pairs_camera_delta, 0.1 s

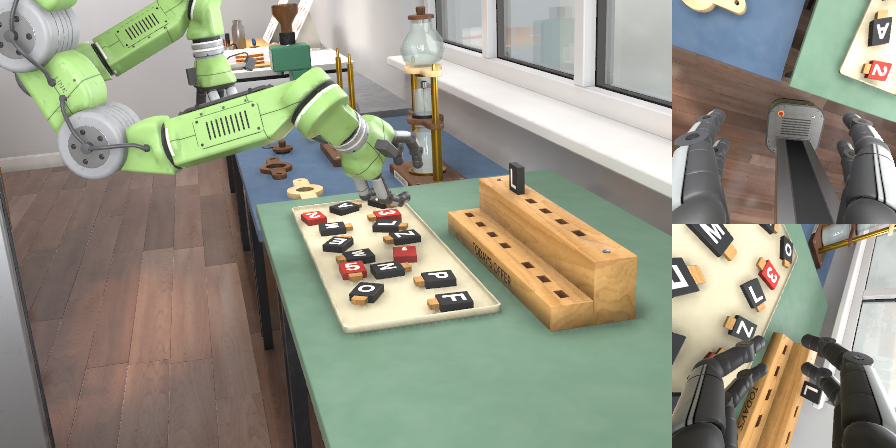R 101 -74 1316, 52 35 78, 36 -92 17, 39, tips 18 -28 147, 18 27 147, -18 28 147, -18 -28 147. L -217 -174 1621, 15 95 28, 45 19 -87, 126, tips 18 74 147, 18 -74 147, -18 -74 147, -18 74 147. Base. Camera 460, -8 -95 -31

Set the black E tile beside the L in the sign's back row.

R: position x=-21 y=+5 z=+5 rotation rx=-10.3 ry=-10.2 rz=-13.3 grip=+1 thumb thumb_x=+0 thumb_y=+1 thumb_z=+0 index index_x=+0 index_y=+0 index_z=+0 middle middle_x=+0 middle_y=+0 middle_z=+0 ring ring_x=+0 ring_y=+0 ring_z=+0 | L: position x=+0 y=+0 z=+0 | base forward=+0 left=+0 turn_left=+0.0
